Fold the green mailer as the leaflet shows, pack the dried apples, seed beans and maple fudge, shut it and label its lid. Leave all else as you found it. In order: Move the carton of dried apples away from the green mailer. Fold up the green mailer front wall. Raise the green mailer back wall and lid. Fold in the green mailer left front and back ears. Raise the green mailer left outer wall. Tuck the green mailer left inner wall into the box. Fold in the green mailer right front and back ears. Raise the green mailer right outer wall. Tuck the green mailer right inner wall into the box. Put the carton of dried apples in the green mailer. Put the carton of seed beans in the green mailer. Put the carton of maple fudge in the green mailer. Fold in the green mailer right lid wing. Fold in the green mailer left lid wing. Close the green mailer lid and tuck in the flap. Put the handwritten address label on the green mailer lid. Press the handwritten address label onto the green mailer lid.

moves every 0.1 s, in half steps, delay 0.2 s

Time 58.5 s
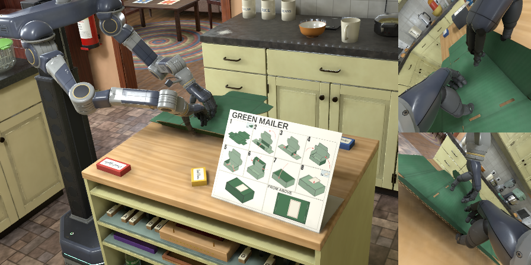C528 R477716670522597512545479587052t516519624i521602625m504569625r488569622l472590609e381665645 L482720703501600500414501552051t514486624i521420625m504420625r488419622l473417610e434693787

R505506501497500502500m500495500r499495500 Lt503503500i500498500
R505506501t499499500m500495500r499495500
R506504503t499499500m500495500r500495500 Lt504503500
R506504503498500501500m500495500r500495500
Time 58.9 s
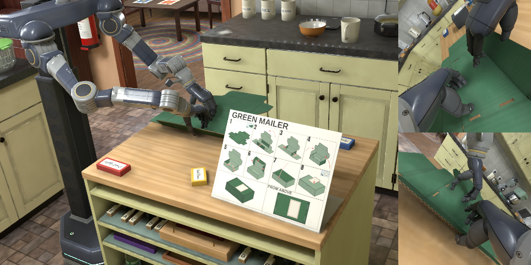C528 R478718670521597510545482587051t516516624i521602625m504563625r487563622l472590609e383665646 L482720703500600500415500552051t514486624i521420625m504419625r488419622l473417610e434693787

R505506504m500495500r500495500 Lt503503500i500498501m500500501
R504506502m500495500r500495500
R501506502m500495500r500495500
R500506500m500495500r500495500
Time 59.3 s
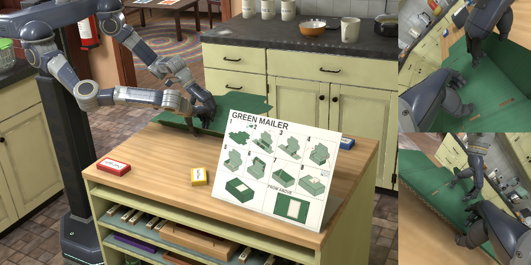C528 R479718671520597509545482587050t516515624i521602625m504557625r487558622l472590609e384664647 L482720703500600500415500552052t515487624i521420625m504419625r488419622l473417610e434693787

R500506500t500512498i500496501m500498498r500520500
R500508500t501528494i500487503m500496496l501499500 Lt500500501m501500501
R500510500t504542485i500478503m500492494l501498501
R499506503500500500500t504537485i499480502l500498501 Lt499499501
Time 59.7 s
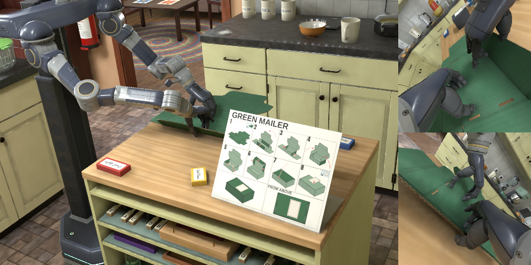C528 R479719671521597509545483587045t516516624i521601626m504551625r487556622l472590609e385665648 L481720703501600499414501552054t517488624i521420626m503419625r488419622l473417610e433694788

R499502503t503528487i500485499m501488495r500499500l500497501e501494497
Rt503528487i500487495m502481493r500494500l500499500 Lt498499500i500499500m501501500
Rt504534484i500483491m502479492r500486500 Lt498493499i500504500m500503500
Ri500488493m502478490r500483500 Lt499485498i500508499m500505499
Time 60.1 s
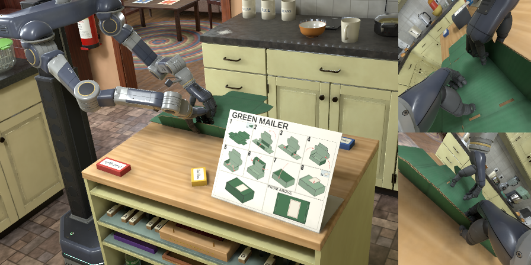C528 R479720670521597509545482587008t516540619i520574629m503552623r487574622l472588610e385664647 L482720703500600500414500552054t517488625i521420626m504419626r488419622l473417610e434693787

Ri500496497m502478488 Lt500481497i500510499m500506499
Ri500501501m502476486 Lt500486498i500508499m500504499
Ri501492500 Lt500498500i501505500m500499500
Lt499515502i501499501m500495501
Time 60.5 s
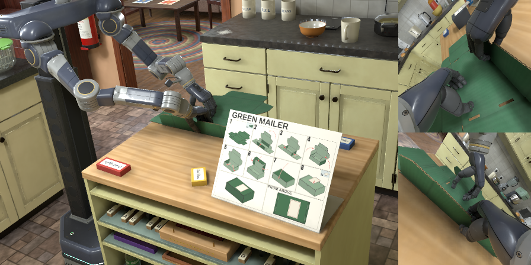C528 R479719670521597509545482588000t516542622i520558621m503553627r487557622l473584611e385664647 L482720703501600500414501551041t516478624i520420625m504423625r488419622l473417610e434693787

Ri500491499
Ri499491499 Lt499515501i501498500
Lt499514500i501499500
Ri499491499 Lt499513500
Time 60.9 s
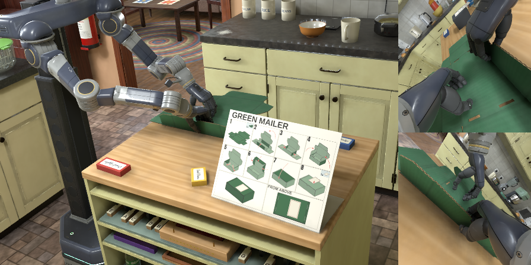C528 R479719670521597509545482588000t516542622i521555623m504552627r488555622l473584611e385664647 L482720703501600499414501551042t516478624i520420626m504421625r488419622l473417610e434694788

Lt499512500
Lm500498500
Lt499503500
Lt500500501m500498501
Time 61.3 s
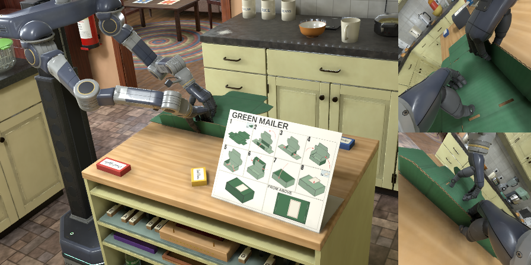C528 R479719670521597509545482588000t516541622i521554625m504552627r488555622l473584611e385664647 L481720703501600500414501551056t515491624i521419625m504420625r488419622l473417610e434694787

Lt500499501
Lt500498501
Lt500497500i502500500
L497518502t500496500
R500506504 L497496502t500495500
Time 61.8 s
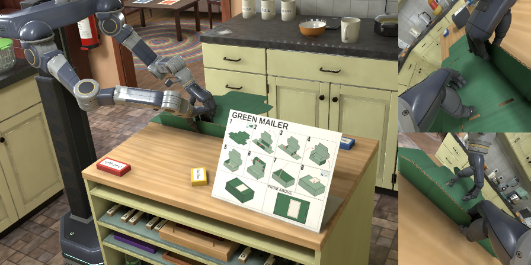C528 R479719670521597509545482588000t516541622i521554626m504552627r488555622l473584611e385664647 L481720703500600500414500551058t515492625i521419625m504419625r488419622l473417610e434693787

R500502504 L497470502t500494500i501501501
R499498503 L501450502499502503500m500501501
R495494499498502501500 L505444504498502504500t500499500i499501500m500501500
R487494501498508501500 L505456504498502504500
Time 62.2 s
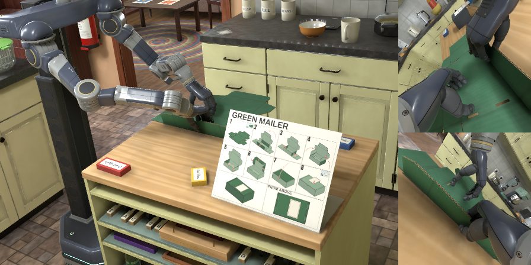C528 R480719671521597509545482588000t516541622i521555626m504552627r488555622l473584611e385664647 L481716703499600501414498552054t515487625i522419626m504418626r488419622l473417610e435693787

L502478503m500501499
R493500500 L499494503498500501500
R497500499500502500500
hold
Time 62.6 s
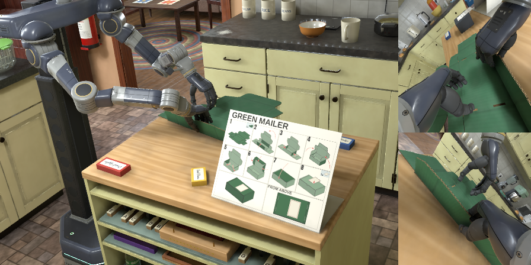C528 R478718671521598508548483586000t517542622i521556626m504550627r488555622l473584611e382665645 L482709704497600499415497553052t515487625i522420625m504420625r488419622l473417610e438690786

R498498501500500500500 L498498501
R494498501500502500500 L498496501
R490498503500504500500 L501494502498500501500
R489500502500506500500 L502492503
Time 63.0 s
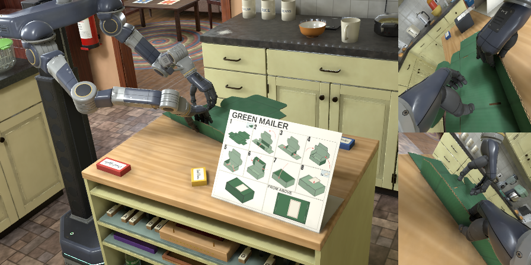C528 R478718671521597509548482586000t518542622i521556626m504550627r488555622l473585610e382665645 L482709704496600499415497553052t515487625i522420625m504420625r488419622l473417610e438690786

R488500503498508501500 L502490503496502500500
R488500503498508501500 L502490503
R488498503500508500500 L502492503497500502500
R480498502500514500500 L508488507496500505500
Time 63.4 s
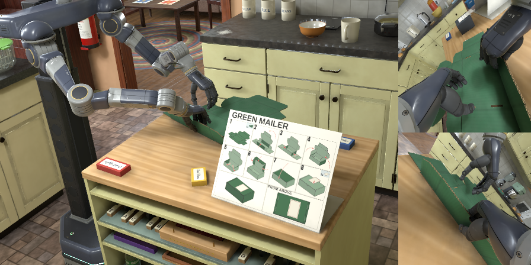C528 R476718671521598507552483584000t518542622i521556626m504550627r488555622l473585610e379666642 L483707704496600497415498553052t515487625i522420625m504420625r488419622l473417610e438689787

R469498502500524500500 L518480511491504508500
R460498503500530500500 L523476512488506512500
R456498505500530500500e447502468 L525478515486504513500
R457498506501530502500 L525480515486504513500
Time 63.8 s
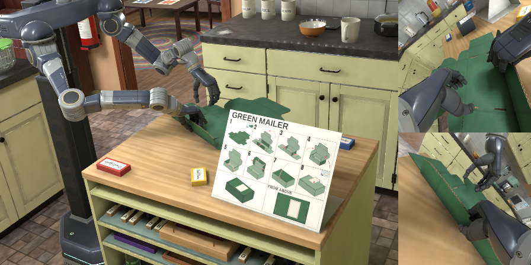C528 R471718671522597504563482576000t518542622i521556626m504549626r488555622l472585610e371668638 L486704706491599492417497555052t515487625i522420625m504420625r488419622l473417610e439689788

R458500508501530502500l500502500 L526480517486504513500
R461500509502530503500 L528480516485506514500
R461500509503530505500 L526480517485506514500
R463498508505530504500 L525480515486504513500
